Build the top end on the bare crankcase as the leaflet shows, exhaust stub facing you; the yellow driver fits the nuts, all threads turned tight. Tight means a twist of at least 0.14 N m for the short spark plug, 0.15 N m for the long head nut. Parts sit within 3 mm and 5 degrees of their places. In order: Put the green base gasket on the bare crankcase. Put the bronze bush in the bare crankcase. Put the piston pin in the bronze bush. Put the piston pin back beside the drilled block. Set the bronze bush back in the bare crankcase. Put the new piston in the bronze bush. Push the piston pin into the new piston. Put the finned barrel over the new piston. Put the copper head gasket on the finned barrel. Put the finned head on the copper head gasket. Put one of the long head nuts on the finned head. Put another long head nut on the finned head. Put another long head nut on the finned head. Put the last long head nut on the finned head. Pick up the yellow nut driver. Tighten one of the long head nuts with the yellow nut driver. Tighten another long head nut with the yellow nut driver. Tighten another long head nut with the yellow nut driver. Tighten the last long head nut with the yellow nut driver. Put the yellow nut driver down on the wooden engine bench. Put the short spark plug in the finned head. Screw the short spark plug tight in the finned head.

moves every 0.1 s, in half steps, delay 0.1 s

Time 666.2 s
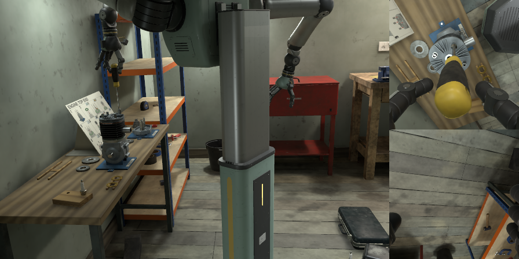C516 R610600706478597513404481482117t500432645i523567647m500567647r477567647e635484637 L413542650500600500577500436045t500533645i523398630m500470646r477401632e403451577

Lt500495500
L501498496500502500500t500495500m500505500
L501498496500504500500t500495500m500505500
L501498496500510500500t500495500m500505500
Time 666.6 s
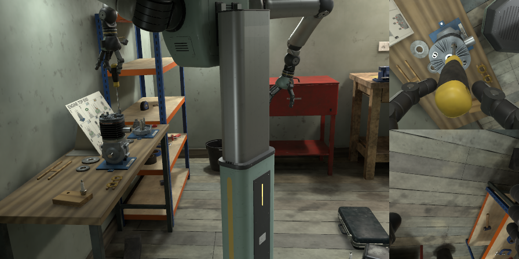C516 R609600706478597513404481482117t500432645i523567647m500567647r477567647e635484637 L413542649500600500576500435035t500528645i523398630m500475646r477401632e403451577

L500498498502522500500t500495500m500505500
L500498498502536500500t500499500m500501500
L501498496500564500500t500493498i500502501m500511497r500498498e512482503
L501498496500592500500t500486495i500505504m500521492r500501501
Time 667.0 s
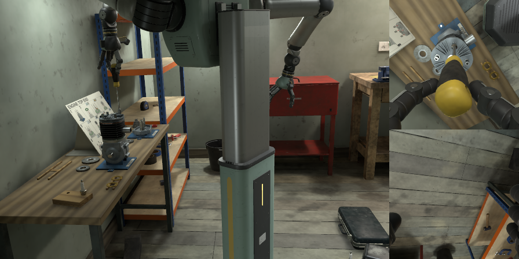C516 R609600706478597513404481482117t500432645i523567647m500567647r477567647e635484637 L413542650500600501560500420030t500525645i523398630m500477647r477401632e404449577

L500498498502606502500t500480492i500506505m500530487r500504503
L500498498502608502500t500479492i500506505m500530486r500506505e518474504
L501498496500608500500t500478492i500506505m500531486r500506505
L501498496500608500500t500479492i500507505r500507505
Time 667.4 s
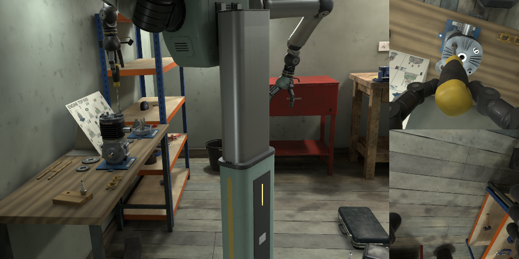C516 R609600706478597513404481482117t500432645i523567647m500567647r477567647e635484637 L413542650500600500485500401026t500523644i523404635m500479646r477405636e407444578

L501498496502608502500i500507504r500504503e523474505
L501498496502608502500i500507504r500502501
L501498496500608502500i500507504
L501498496500608500500i500507504
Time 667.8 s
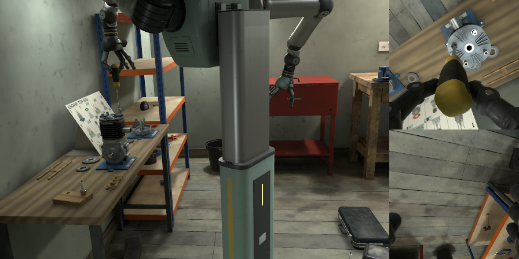C516 R610600706478597513404481482117t500432645i523567647m500567647r477567647e635484636 L413542649500600501418501443026t500522644i523413640m500479646r477412640e412439578

L498498498500608500500i500507504r500503502
L499498496502608502500r500505503e505496503
L501498496502606502500e496504501
L499498496500608500500i500502501r500502501e498504502
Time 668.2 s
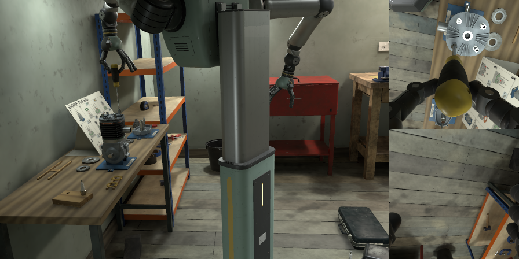C516 R610600706478597513404481482117t500432645i523567647m500567647r477567647e635484636 L413542650500600500402500520025t500522644i523420644m500479646r477414642e413437578

L498498498500608500500r500501501e499504504
L500498498502608502500
L501498496502608502500e502500502
L501498496502608502500i500501500r500496498
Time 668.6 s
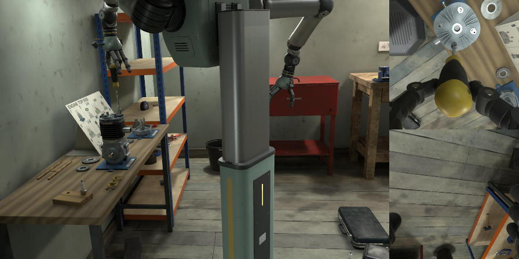C516 R609600706478597513404481482117t500432645i523567647m500567647r477567647e635484637 L413542650500600500447500585026t500522644i523421645m500479646r477415643e413437578

L501498496502608500500e502502502
L501498496500608502500e498504502
L498498498500608502500
L500498498502606500500e502500502
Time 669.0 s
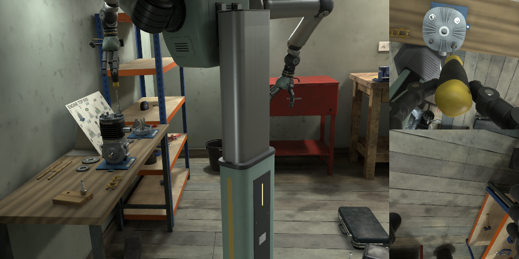C516 R609600706478597513404481482117t500432645i523567647m500567647r477567647e635484637 L413542649500600500526500597026t500522644i523422645m500479646r477414642e414437579

L501498496502608500500e498502500
L501498496502608500500e500502502
L501498496502608502500e498504502
L501498496502608502500
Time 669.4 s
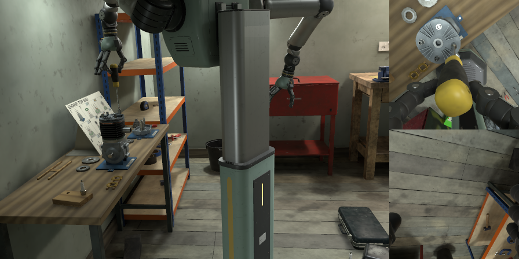C516 R609600706478597513404481482117t500432645i523567647m500567647r477567647e635484637 L413542650500600500588499548026t500522644i523422645m500479646r477414642e413437578

L501498496500608500500
L501498496500604500500
L500498498500586500500
L501498496500566500500
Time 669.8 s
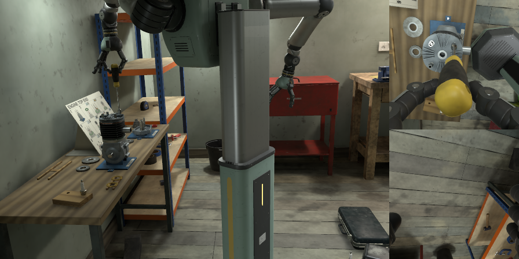C516 R610600706478597513404481482117t500432645i523567647m500567647r477567647e635484637 L413542649501600500596500471026t500522644i523422645m500479646r477414642e418433579

L500498498502558500500e533476509
L501498496502548500500e560462517
L501498494500528502500
L501498496500508500500
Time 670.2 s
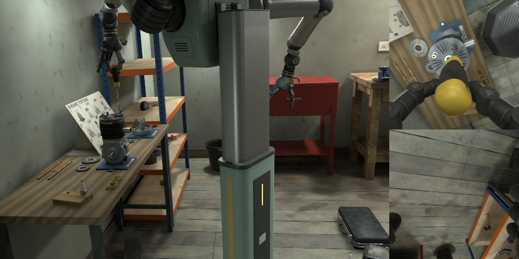C516 R609600706478597513404481482117t500432645i523567647m500567647r477567647e635484637 L413542649500600500577500437026t500522644i523422645m500479646r477414642e426427582

hold
hold
hold
Lt500482493m500528487
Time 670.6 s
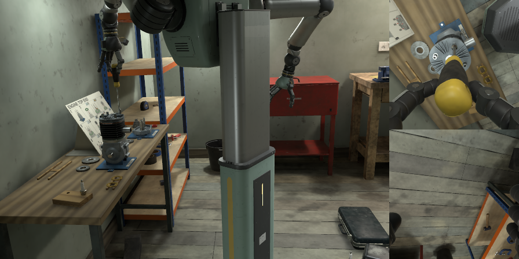C516 R609600706478597513404481482117t500432645i523567647m500567647r477567647e635484636 L413542650501600500577500436025t500522644i523422645m500479646r477414642e426428582

L503498497500500502500t500492498m500514496r500499499
Lt500501500m500500501r500499500
L501498496500498500500m500499500
L499500496500494500500r500499499
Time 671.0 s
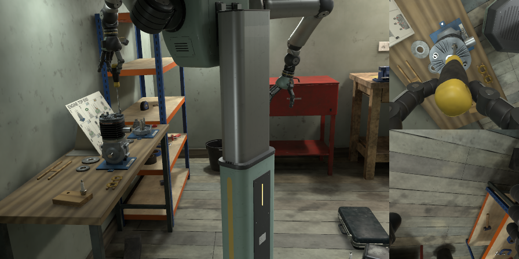C516 R610600706478597513404480482117t500432645i523567647m500567647r477567647e635484637 L413542650500600500577500436029t500524645i523422645m500478647r477414642e426427582

L499500496500490500500t500500499m500500499
L501498496500480500500t500502500i500498499m500499500
L501498496500464500500t500506500i500494497m500495500r500496498
L500498498500444500500t500508500i500487493m500493500r500490493
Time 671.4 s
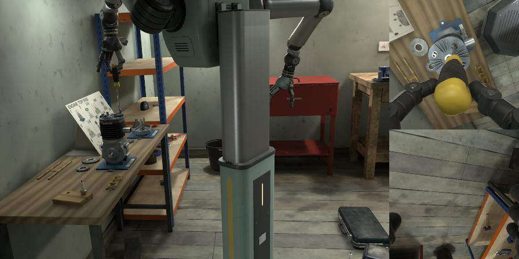C516 R609600706478597513404481482117t500432645i523567647m500567647r477567647e635484637 L413542649500600500584500446031t500525645i523421645m500476647r477414642e425428582

L500498498500426500500t500506500i500486492r500489492e468522495
L499500496502408498500i500487491r500491493e443542487
L497500493502396498500i500488491r500492494e435554488
L497498493500392500500i500491493
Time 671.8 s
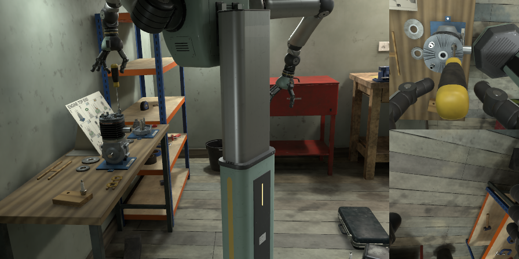C516 R610600706478597513404480482117t500432645i523567647m500567647r477567647e635484636 L413542650500600501600500504044t500531645i523406636m500470647r477402634e414436579

L499498496500392500500r500497497
L503498497500392500500i500497497r500498498
L505498497500392498500r500497497
L502498498500390498500
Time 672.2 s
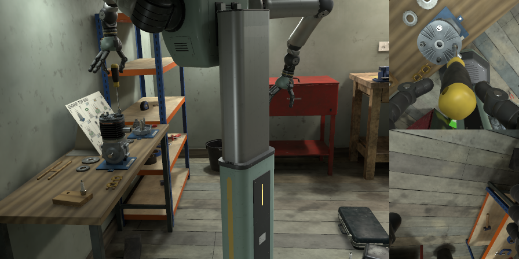C516 R609600706478597513404481482117t500432645i523567647m500567647r477567647e635484637 L413542649500600500566500575044t500532645i523399630m500470647r477400632e409442578

L499500496500392500500
L497500495500392500500i500500501e493516505
L499500496500390500500
L501498496500392500500i500500501
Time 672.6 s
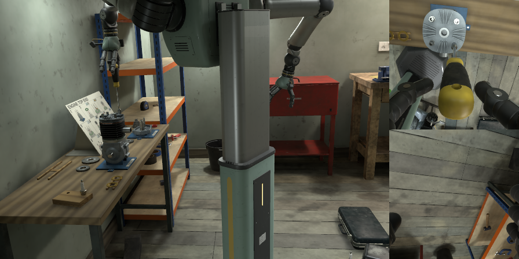C516 R609600706478597513404481482117t500432645i523567647m500567647r477567647e635484637 L413542649500600500490500599044t500532645i523397629m500470647r477400632e406447578

L503498497500390498500e498508502
L501498496500392498500
L501498496500392500500i500499499e503496503
L499500496500392500500i500498498e503498505
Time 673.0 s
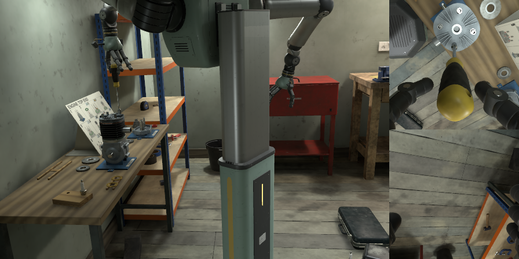C516 R610600706478597513404481482117t500432645i523567647m500567647r477567647e635484636 L413542649500600500419500559044t500532645i523399631m500470647r477400632e405448578

L500498498500392500500e501502504
L501500496500392500500e503498503
L501498496500392500500e502500502
L501498496502392498500e502498500
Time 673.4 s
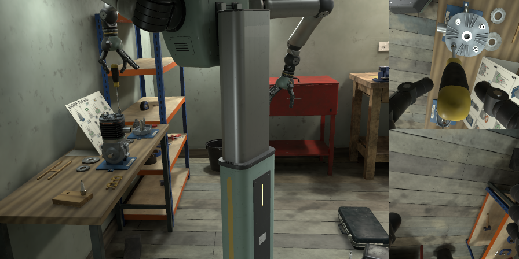C516 R609600706478597513404481482117t500432645i523567647m500567647r477567647e635484637 L413542649499600500402499482044t500532645i523399631m500470647r477400632e405448578

L499498496502398498500
L499498496500436500500
L499500496500478500500e503500505
hold
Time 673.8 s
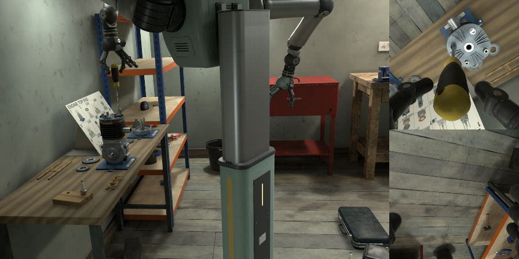C516 R609600706478597513404481482117t500432645i523567647m500567647r477567647e635484636 L413542649500600500428500430044t500532645i523399631m500470647r477400632e405449578

hold
hold
hold
L500496498t500497500i500498498m500503500r500497497
Lt500496500m500505500
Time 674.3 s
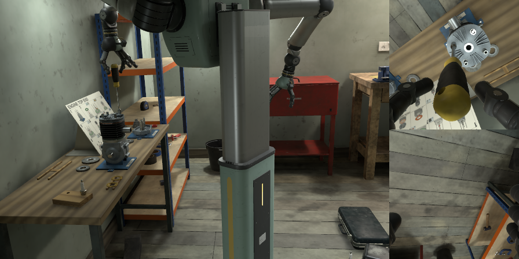C516 R610600706478597513404481482117t500432645i523567647m500567647r477567647e635484636 L413542650500600500429500430044t500532645i523399631m500470647r477400632e405449578

L500498498500502500500t500496500
Lt500496500m500505500r500497497
L501498496500504500500t500496500m500505500
L501498496500510500500t500496500m500505500
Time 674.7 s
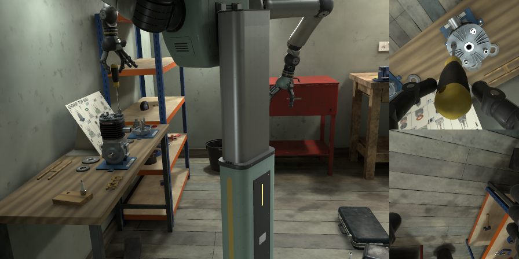C516 R609600706478597513404481482117t500432645i523567647m500567647r477567647e635484636 L413542650500600500428500431034t500527645i523400631m500475647r477401632e405448578

L501498496500522500500t500496500m500505500
L501498496500536500500t500497499m500506498
L501498496500564500500t500489497i500501500m500518494r500499499
L500500498500590500500t500482493i500503503m500529487r500502502
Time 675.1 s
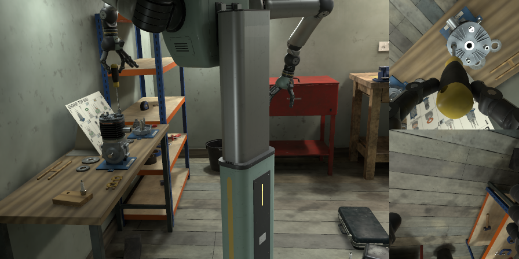C516 R609600706478597513404481482117t500432645i523567647m500567647r477567647e635484636 L413542650500600500414500449030t500526645i523400632m500478647r477401633e406447578

L500498498500602500500t500479492i500506505m500530486r500505504e518474504
L501498496500606500500t500478492i500506504m500531486r500506504
L501498496502606502500t500479492i500506504r500506504
L501498496502604502500i500504503r500506504e522474503
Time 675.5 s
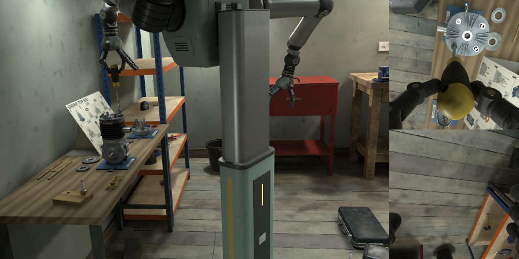C516 R610600706478597513404481482117t500432645i523567647m500567647r477567647e635484637 L413542650500600500403500522027t500524644i523408637m500479646r477408637e410442579

L499498496500604500500i500507504r500507504
L499498496500606500500
L498498498500606500500i500503502r500505503e514488503
L500498498500604502500i500504502r500505503e507494504
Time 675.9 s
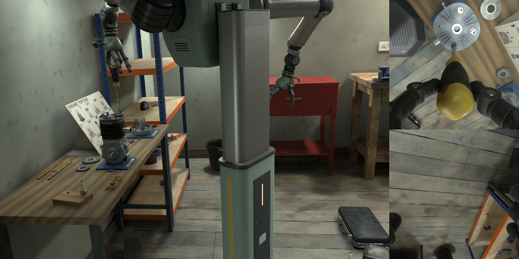C516 R610600706478597513404481482117t500432645i523567647m500567647r477567647e635484637 L413542650500600500448500585027t500524644i523415642m500479646r477415642e414437579

L500498498502604502500e503498503
L501498496502604500500i500502501e500500500
L501498496500606500500i500502501e502500502
L500498498500606500500e501502504
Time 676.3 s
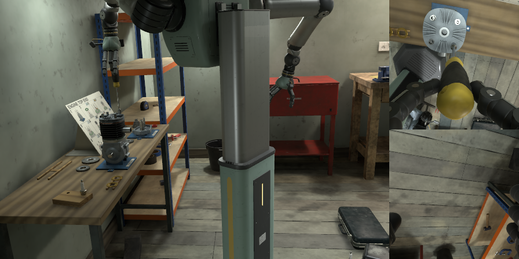C516 R609600706478597513404481482117t500432645i523567647m500567647r477567647e635484637 L413542650500600500523500597027t500524644i523417643m500479646r477419644e414437579

L500498498500606500500e503500503
L501498496500602502500e502500500
L501498494500578502500t500482494i500502501m500526489
L501498494500550500500t500482493m500525488
